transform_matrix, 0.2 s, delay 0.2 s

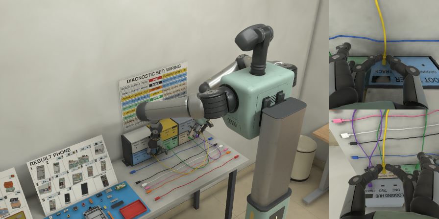R 477 -54 165, 18 -1 -98, 0 100 -1, 3, tips 0 -12 144, 23 78 145, 0 9 146, -23 78 145. L 583 232 49, 20 -2 -98, 9 100 0, 3, tips 0 12 144, 23 -78 145, 0 -9 146, -23 -77 145. Base. Camera -779 1056 1299, 72 -48 -50, -57 -82 -3
right matrix: -0.984 -0.004 0.177 0.477 -0.005 1.000 -0.006 -0.054 -0.177 -0.006 -0.984 0.165; gripper: 0.003; thumb: 0.000 -0.012 0.144; index: 0.023 0.078 0.145; middle: 0.000 0.009 0.146; ring: -0.023 0.078 0.145
left matrix: -0.975 0.093 0.200 0.583 0.090 0.996 -0.020 0.232 -0.201 -0.001 -0.980 0.049; gripper: 0.003; thumb: 0.000 0.012 0.144; index: 0.023 -0.078 0.145; middle: 0.000 -0.009 0.146; ring: -0.023 -0.077 0.145
base: 0.000 0.000 0.000

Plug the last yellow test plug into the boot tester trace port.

right matrix: -0.984 -0.004 0.176 0.477 -0.005 1.000 -0.006 -0.054 -0.176 -0.006 -0.984 0.165; gripper: 0.000; thumb: 0.000 0.010 0.132; index: 0.023 0.079 0.145; middle: 0.000 -0.023 0.124; ring: -0.023 0.077 0.146
left matrix: -0.972 0.110 0.206 0.593 0.108 0.994 -0.023 0.231 -0.207 0.000 -0.978 0.051; gripper: 0.000; thumb: 0.000 -0.014 0.129; index: 0.023 -0.079 0.144; middle: 0.000 0.033 0.115; ring: -0.023 -0.078 0.145
